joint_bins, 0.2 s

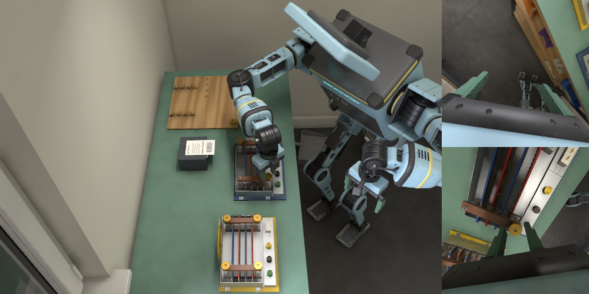R joints 116 12 -82 84 86 -97 166, 529 -11 96, -1 0 -100, -100 8 1, 38. L joints 141 65 -92 118 106 -100 54, 429 316 201, -1 0 -100, 0 -100 0, 110. Torso joints 359. Base. Camera 1243 713 1445, -38 -53 -76, -76 64 -7

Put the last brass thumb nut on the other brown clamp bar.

133 133 133 134 133 121 126 87 128 128 128 128 128 128 128 255 128 128 128 128
